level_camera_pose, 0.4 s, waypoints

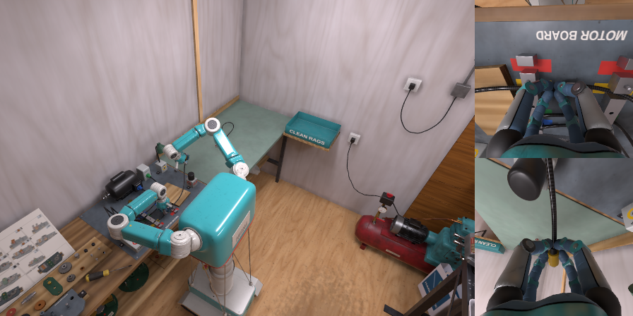R -300 1194 1343, 25 80 55, -64 -29 71, 14, tips 0 -11 123, 9 0 122, 0 17 123, -18 0 124. L -386 1344 1042, 5 100 8, 22 7 -97, 6, tips 0 10 123, 10 0 123, 0 -10 123, -10 0 123. Base. Camera 2226, 2 65 76, 100 -4 0
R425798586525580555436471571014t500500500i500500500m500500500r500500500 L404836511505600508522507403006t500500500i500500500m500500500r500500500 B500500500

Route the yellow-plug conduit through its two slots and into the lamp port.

R412816596520585549411495545000t500524484i471500475m500464474r537500474 Lt500500501
